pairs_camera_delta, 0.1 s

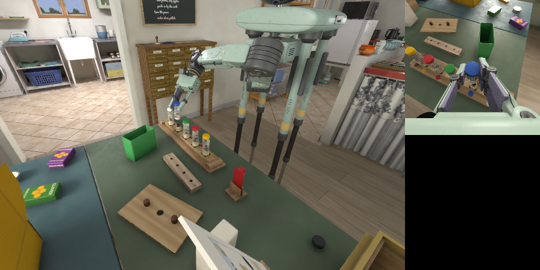R -108 -119 798, -39 89 -23, -87 -27 42, 24. Camera 472, 1 -85 -53

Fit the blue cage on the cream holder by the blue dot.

position x=-1 y=+12 z=+17 rotation rx=+0.4 ry=+0.2 rz=+0.0 grip=-6
